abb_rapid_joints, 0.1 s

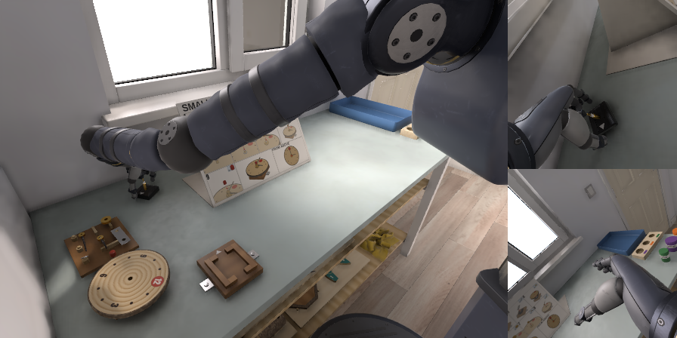R joints -25 32 16 133 66 -38 53, 435 -222 261, 36 88 -30, 92 -39 -3, 96, tips 15 -12 123, 21 106 124, 4 106 125, -13 107 122, -28 104 102. L joints 15 53 11 39 83 -65 -83, 440 670 28, 4 7 -100, -91 42 0, 50, tips 15 -2 124, 15 -92 125, 6 -44 74, -10 -40 66, -22 -39 60. Torso joints 742. Base. Camera -274 444 497, 84 -13 -52, -15 -99 0
T_ROB_R: MoveAbsJ [-24.8,32.0,16.2,132.9,66.0,-38.3,53.2], vmax, fine, tool0;
T_ROB_R: g_MoveTo 96.0;
T_ROB_R: Set_thumb [14.9,-12.0,123.1];
T_ROB_R: Set_index [21.1,105.6,124.2];
T_ROB_R: Set_middle [3.9,106.3,125.3];
T_ROB_R: Set_ring [-12.6,106.7,121.6];
T_ROB_R: Set_little [-28.1,104.4,102.2];
T_ROB_L: MoveAbsJ [15.2,52.9,10.8,39.2,82.9,-64.8,-82.8], vmax, fine, tool0;
T_ROB_L: g_MoveTo 50.2;
T_ROB_L: Set_thumb [15.3,-2.4,124.1];
T_ROB_L: Set_index [15.0,-91.5,125.5];
T_ROB_L: Set_middle [6.0,-43.6,74.1];
T_ROB_L: Set_ring [-9.7,-40.0,65.9];
T_ROB_L: Set_little [-21.5,-39.0,59.7];
Set_torso [741.5];
Set_base [0.0,0.0,0.0];

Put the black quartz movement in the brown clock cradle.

T_ROB_L: MoveAbsJ [16.8,52.2,10.3,36.3,82.6,-64.2,-85.1], vmax, fine, tool0;
T_ROB_L: g_MoveTo 44.7;
T_ROB_L: Set_thumb [15.3,-8.4,124.1];
T_ROB_L: Set_index [15.0,-87.5,125.5];
T_ROB_L: Set_middle [6.0,-43.7,74.0];
T_ROB_L: Set_ring [-9.7,-39.9,66.3];
T_ROB_L: Set_little [-21.3,-39.0,60.1];
